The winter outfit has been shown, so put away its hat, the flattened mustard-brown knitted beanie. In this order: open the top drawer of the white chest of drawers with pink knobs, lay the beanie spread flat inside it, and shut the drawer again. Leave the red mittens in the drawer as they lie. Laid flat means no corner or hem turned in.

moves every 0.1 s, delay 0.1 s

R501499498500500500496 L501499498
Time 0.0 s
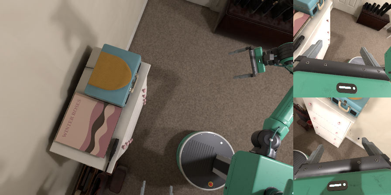C580 R607697325421561497469464588110e722721313 L516704186516557580599495485110e529739081

R498502498
R494506498500500500496
R487513498499501500500
R479521498497502500497
R471529497496502499500
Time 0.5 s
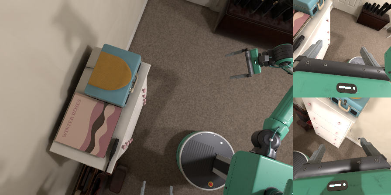C580 R603701324421561497470465589099e721721314 L517704186516558580599495485110e529739081

R465534496496502499496
R462537495496502500500
R462538495496503500496
R462537496496503500500
R462537496496503499496
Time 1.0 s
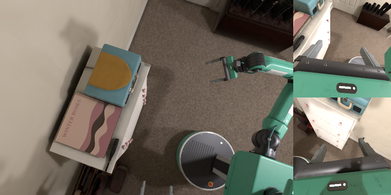C580 R584720323422562496473473592091e714721319 L516704186516558580599495485110e529739081

R462538496497502499500
R462538496497502500497
R462537496496503500500
R463537496496503500496
R463537496496503500500
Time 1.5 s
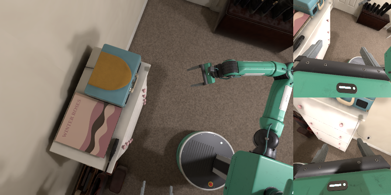C580 R563740321422563495477480595080e698727327 L516704186516558580599495485110e529739081

R462537496496503499496
R462537496496503499500
R462538496496502500496
R462538496496502500500e461524505
R462536496496503500497
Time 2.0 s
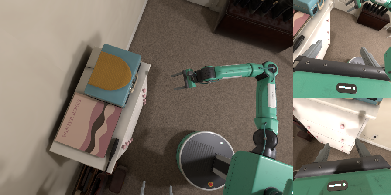C580 R543761319423563493481487597072e678739332 L516704186516558580599495485110e529739081

R462536496497503499500
R462538496497503499496
R462537497496503500500
R463537497496503500500
R465534497496502500500
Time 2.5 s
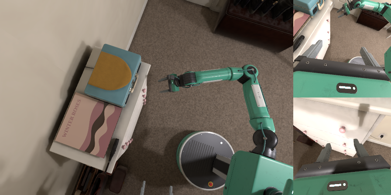C580 R522780318424564492486495599065e658752332 L516704186516558580599495485110e529739080

R469530497497502500500
R477523498498502500500
R485515498499502500500
R492506499
R497501499
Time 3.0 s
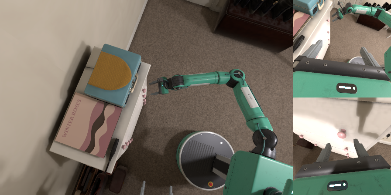C580 R509794317424564492489500599065e644762328 L516704185516558580599495485110e529739080

R500499499500500500500
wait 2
R500499500
R498500499
R494503498
R489506498
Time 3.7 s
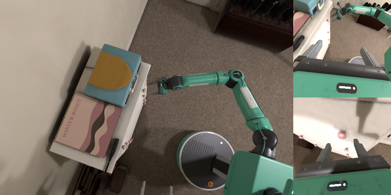C580 R508794316424564492489500599065e643763327 L516704185516558580599495485110e529739080

R485509497
R483510497
R484510497
R485508498
R489506498
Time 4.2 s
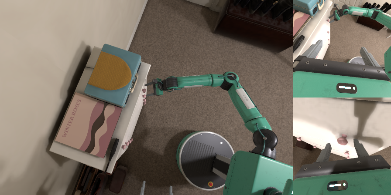C580 R500799315424564491489500599065e635766324 L516704185516558580599495485110e529739080

R491505497500500500460
R491506498500500500460 L498501500
R492505497500499500460
R496502497500499500465 L499500499
hold
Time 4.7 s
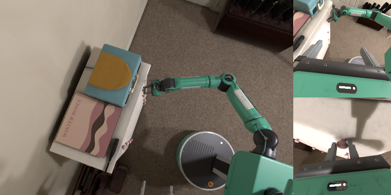C580 R497801315424565493490500600032e632767322 L516704186516558580599495485110e529739081

R499500497 L501499499
R502500496
R509500493
R519500490
R531500485
